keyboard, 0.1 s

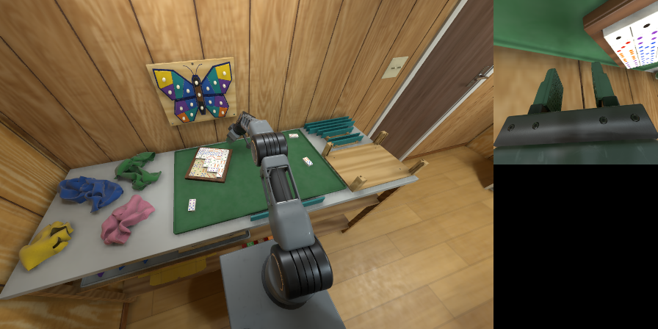R -87 606 739, -45 84 30, -56 0 -83, 42. Base. Camera 689, 0 75 67, 100 0 0

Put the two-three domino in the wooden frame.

> d25 w10 e3
